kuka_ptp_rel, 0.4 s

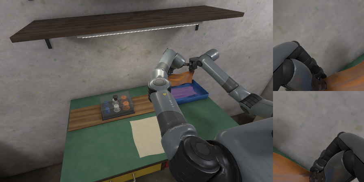R joints 51 26 -16 72 21 -68 22, 790 -237 167, 22 1 -98, 98 0 22, 0, tips 17 32 123, 23 45 123, 6 43 122, -14 43 57. L joints 91 19 -71 38 -125 54 -132, 785 -47 168, 21 0 -98, -98 0 -21, 0, tips 16 -36 124, 24 -49 125, 6 -47 125, -14 -42 56. Torso joints 586. Base. Camera -55 386 715, 78 -18 -61, -25 -97 -4

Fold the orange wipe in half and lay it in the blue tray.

R: PTP_REL {A1 0.27, A2 -0.44, A3 -0.40, A4 -2.09, A5 -0.13, A6 1.75, A7 -0.21}
L: PTP_REL {A1 -0.41, A2 -1.84, A3 0.26, A4 -3.53, A5 0.11, A6 -1.64, A7 -1.51}
